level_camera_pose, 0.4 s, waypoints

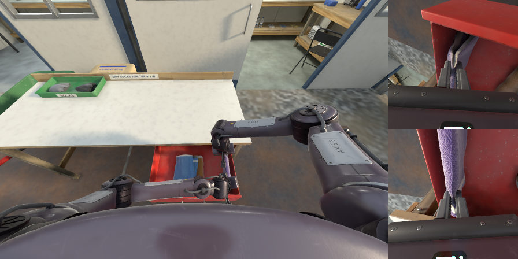R 184 714 330, 30 94 17, -95 31 0, 8. L 182 717 179, 41 85 34, -90 44 -1, 8. Base. Head 0 54. Camera 1507, 0 81 58, 100 0 0
R546679332530594517405531500008 L546679295541585534410544499008 B500500500 E500500

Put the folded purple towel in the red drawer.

R531685333531593517405532500004 L531685295541585534410544499004
